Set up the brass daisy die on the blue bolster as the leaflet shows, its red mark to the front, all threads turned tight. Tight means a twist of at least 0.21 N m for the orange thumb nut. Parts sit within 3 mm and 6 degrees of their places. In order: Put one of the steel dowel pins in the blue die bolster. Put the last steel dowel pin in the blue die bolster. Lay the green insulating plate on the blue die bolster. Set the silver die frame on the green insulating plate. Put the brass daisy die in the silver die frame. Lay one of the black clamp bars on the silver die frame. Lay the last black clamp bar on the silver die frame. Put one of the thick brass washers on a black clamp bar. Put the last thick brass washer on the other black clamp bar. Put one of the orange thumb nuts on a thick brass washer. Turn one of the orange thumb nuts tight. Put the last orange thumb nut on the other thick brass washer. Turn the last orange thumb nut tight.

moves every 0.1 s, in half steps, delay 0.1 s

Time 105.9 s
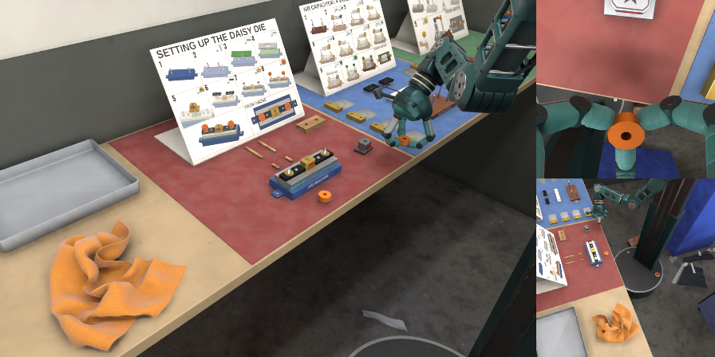C536 R591650495501600500590499543024t500480635i517510635m482510636e601583437

hold
hold
hold
R482498498500492500500
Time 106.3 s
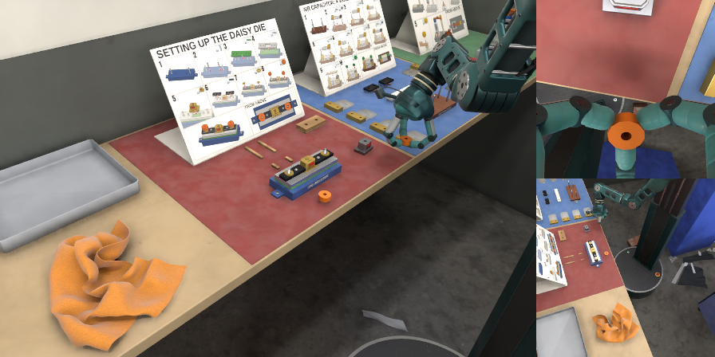C536 R592650494500600500590500543024t500480635i517510635m482510636e601583437

R464496493500482500500
R443494490500472500500
R430492489501466502500
R423490489506464501500
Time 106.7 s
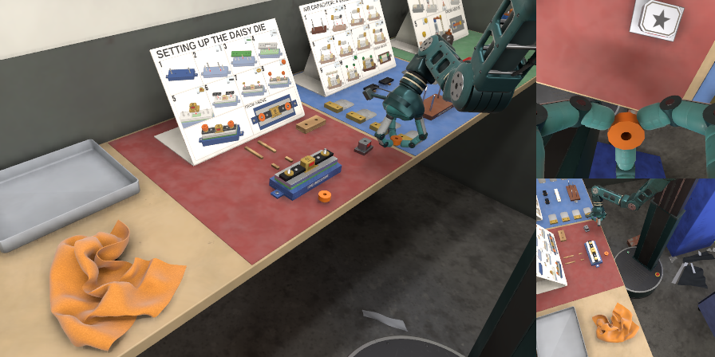C536 R584649493501600500583499555024t500480635i517510635m482510636e599583437

R425490488511464502500
R425492485514464503500
R427492484513466506500
R426492487513466506500
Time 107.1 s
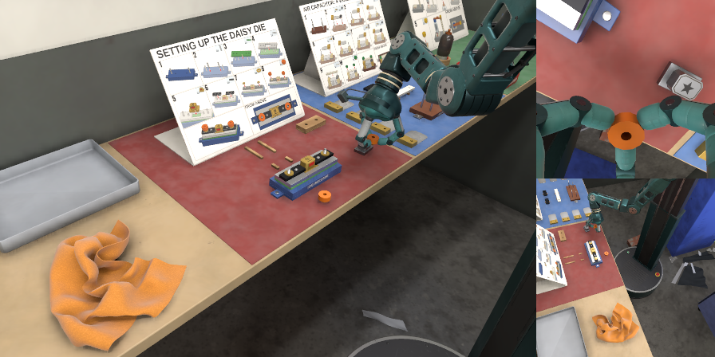C536 R568648491499600508567495575024t500480635i517510635m482510636e593584435

R425492488511464505500
R420494488507462503500
R417494488503464501500
R424498490498468497500
